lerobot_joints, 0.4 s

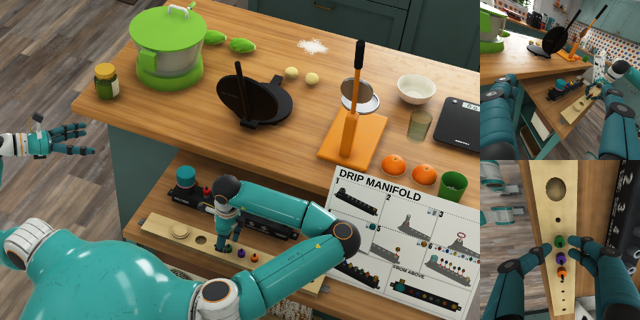R joints 113 66 -66 132 -86 93 -88, 401 -121 854, 10 0 -99, 99 0 10, 24, tips 0 -21 145, 12 20 146, -12 20 147. L joints 33 49 59 133 -72 80 -81, 406 301 1054, 65 -75 -14, -68 -65 33, 126, tips 0 75 145, 12 -74 147, -12 -74 147. Torso joints 334. Base. Camera -696 -577 2365, 66 26 -71, 40 -92 3
{"right_j1.pos": 113.5, "right_j2.pos": 66.3, "right_j3.pos": -65.5, "right_j4.pos": 132.2, "right_j5.pos": -85.8, "right_j6.pos": 92.6, "right_j7.pos": -87.7, "right_grip.pos": 19, "right_thumb_x.pos": 0.0, "right_thumb_y.pos": -21.3, "right_thumb_z.pos": 145.2, "right_index_x.pos": 11.5, "right_index_y.pos": 19.8, "right_index_z.pos": 146.2, "right_middle_x.pos": -11.5, "right_middle_y.pos": 20.1, "right_middle_z.pos": 146.7, "left_j1.pos": 33.4, "left_j2.pos": 48.6, "left_j3.pos": 59.0, "left_j4.pos": 133.2, "left_j5.pos": -71.6, "left_j6.pos": 80.1, "left_j7.pos": -81.2, "left_grip.pos": 100, "left_thumb_x.pos": 0.0, "left_thumb_y.pos": 75.2, "left_thumb_z.pos": 145.4, "left_index_x.pos": 11.5, "left_index_y.pos": -74.1, "left_index_z.pos": 146.5, "left_middle_x.pos": -11.5, "left_middle_y.pos": -74.1, "left_middle_z.pos": 146.5, "t1.pos": 334.2, "forward.pos": 0.0, "left.pos": 0.0, "turn_left.pos": 0.0}

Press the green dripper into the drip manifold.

{"right_j1.pos": 111.0, "right_j2.pos": 65.9, "right_j3.pos": -66.9, "right_j4.pos": 132.9, "right_j5.pos": -89.3, "right_j6.pos": 91.2, "right_j7.pos": -87.4, "right_grip.pos": 12, "right_thumb_x.pos": 0.0, "right_thumb_y.pos": -17.3, "right_thumb_z.pos": 145.2, "right_index_x.pos": 11.5, "right_index_y.pos": 16.3, "right_index_z.pos": 146.2, "right_middle_x.pos": -11.5, "right_middle_y.pos": 15.6, "right_middle_z.pos": 146.7, "left_j1.pos": 33.4, "left_j2.pos": 48.5, "left_j3.pos": 59.0, "left_j4.pos": 133.2, "left_j5.pos": -71.6, "left_j6.pos": 80.1, "left_j7.pos": -81.1, "left_grip.pos": 100, "left_thumb_x.pos": 0.0, "left_thumb_y.pos": 75.2, "left_thumb_z.pos": 145.4, "left_index_x.pos": 11.5, "left_index_y.pos": -74.1, "left_index_z.pos": 146.5, "left_middle_x.pos": -11.5, "left_middle_y.pos": -74.1, "left_middle_z.pos": 146.5, "t1.pos": 334.2, "forward.pos": 0.1, "left.pos": 0.0, "turn_left.pos": 0.0}
